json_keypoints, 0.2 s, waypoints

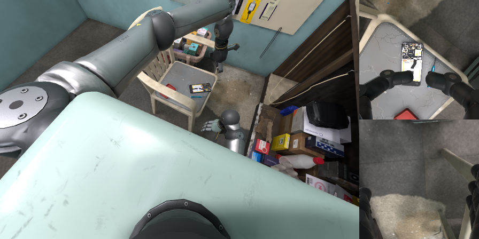R 369 -91 498, 0 0 -100, 0 100 0, 126, tips 0 -75 145, 23 74 147, 0 74 147, -23 74 147. L 695 49 649, 11 -15 -98, -85 -52 -2, 14, tips 0 17 129, 23 -103 129, 0 -14 131, -23 -103 129. Camera 105 24 1209, 33 15 -93, 42 -91 0
{"right": {"points": [368.9, -90.7, 618.4, 368.7, -164.0, 498.5, 368.8, -17.9, 498.3], "thumb": [0.0, -75.3, 145.1], "index": [23.0, 73.6, 146.7], "middle": [0.0, 73.6, 146.7], "ring": [-23.0, 73.6, 146.7]}, "left": {"points": [681.4, 67.2, 766.7, 680.5, 40.0, 648.6, 709.4, 57.6, 649.2], "thumb": [0.0, 17.1, 129.2], "index": [23.0, -102.7, 128.8], "middle": [0.0, -14.5, 130.7], "ring": [-23.0, -102.7, 128.8]}}

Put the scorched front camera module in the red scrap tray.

{"right": {"points": [369.0, -91.4, 579.5, 368.9, -164.6, 459.6, 369.0, -18.5, 459.4]}, "left": {"points": [681.3, 67.9, 727.9, 680.5, 40.6, 609.8, 709.5, 58.3, 610.4], "thumb": [0.0, 17.0, 129.3], "index": [23.0, -102.9, 128.5], "middle": [0.0, -14.7, 130.8], "ring": [-23.0, -102.9, 128.5]}}
